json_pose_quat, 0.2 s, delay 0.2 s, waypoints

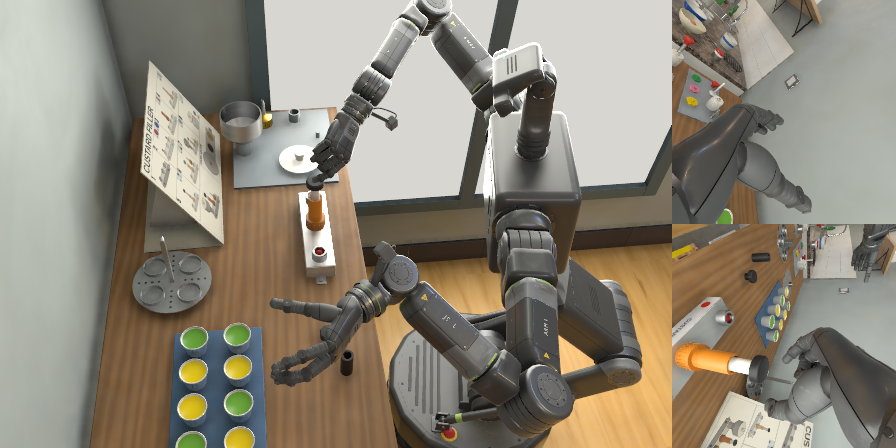R 486 -14 219, 71 14 -69, -17 98 2, 35, tips 15 12 124, 15 81 125, 7 44 73, -10 40 62, -21 40 57. L 475 560 399, 98 19 2, 19 -98 3, 96, tips 15 12 123, 21 -106 124, 4 -106 125, -13 -107 122, -28 -104 102. Base. Camera 342 1149 1302, 6 -68 -73, -99 -10 1
{"right": {"position": [0.486, -0.014, 0.219], "rotation": [0.393, -0.075, 0.915, 0.046], "gripper": 0.035, "thumb": [0.015, 0.012, 0.124], "index": [0.015, 0.081, 0.125], "middle": [0.007, 0.044, 0.073], "ring": [-0.010, 0.040, 0.062], "little": [-0.021, 0.040, 0.057]}, "left": {"position": [0.475, 0.560, 0.399], "rotation": [0.057, -0.696, -0.075, -0.712], "gripper": 0.096, "thumb": [0.015, 0.012, 0.123], "index": [0.021, -0.106, 0.124], "middle": [0.004, -0.106, 0.125], "ring": [-0.013, -0.107, 0.122], "little": [-0.028, -0.104, 0.102]}, "base": [0.000, 0.000, 0.000]}

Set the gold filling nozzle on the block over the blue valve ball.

{"right": {"position": [0.494, -0.030, 0.232], "rotation": [0.385, -0.046, 0.921, 0.048], "index": [0.015, 0.082, 0.125], "middle": [0.007, 0.044, 0.074], "ring": [-0.010, 0.040, 0.064], "little": [-0.021, 0.040, 0.058]}, "left": {"rotation": [0.055, -0.695, -0.077, -0.713]}}
